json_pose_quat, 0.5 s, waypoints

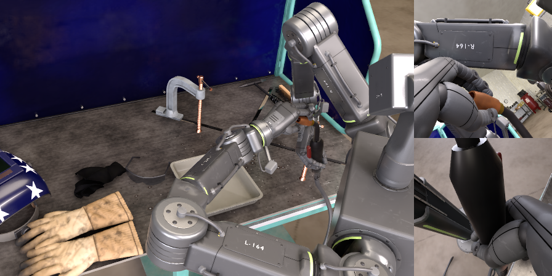R 180 -306 1120, -79 4 -62, 43 74 -51, 0, tips 13 33 102, 20 45 104, 6 47 104, -8 37 46, -18 35 43. L 247 -196 1319, -47 -76 -45, 29 34 -89, 13, tips 13 -27 104, 20 -53 105, 6 -53 104, -8 -34 49, -18 -34 44. Camera 180 677 1913, 26 -74 -62, -93 -37 5
{"right": {"position": [0.180, -0.306, 1.120], "rotation": [0.414, -0.329, -0.837, 0.140], "gripper": 0.000, "thumb": [0.013, 0.033, 0.102], "index": [0.020, 0.045, 0.104], "middle": [0.006, 0.047, 0.104], "ring": [-0.008, 0.037, 0.046], "little": [-0.018, 0.035, 0.043]}, "left": {"position": [0.247, -0.196, 1.319], "rotation": [0.127, -0.260, -0.810, 0.510], "gripper": 0.013, "thumb": [0.013, -0.027, 0.104], "index": [0.020, -0.053, 0.105], "middle": [0.006, -0.053, 0.104], "ring": [-0.008, -0.034, 0.049], "little": [-0.018, -0.034, 0.044]}}

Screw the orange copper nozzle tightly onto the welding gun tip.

{"right": {"position": [0.180, -0.307, 1.122], "rotation": [0.412, -0.328, -0.838, 0.144], "thumb": [0.015, 0.050, 0.095], "index": [0.018, 0.039, 0.102], "middle": [0.004, 0.029, 0.091], "ring": [-0.009, 0.036, 0.047], "little": [-0.018, 0.034, 0.044]}, "left": {"rotation": [-0.151, -0.621, -0.581, 0.504], "gripper": 0.000, "thumb": [0.013, -0.039, 0.101], "index": [0.019, -0.048, 0.104], "middle": [0.005, -0.048, 0.103], "ring": [-0.009, -0.035, 0.047], "little": [-0.018, -0.036, 0.043]}}
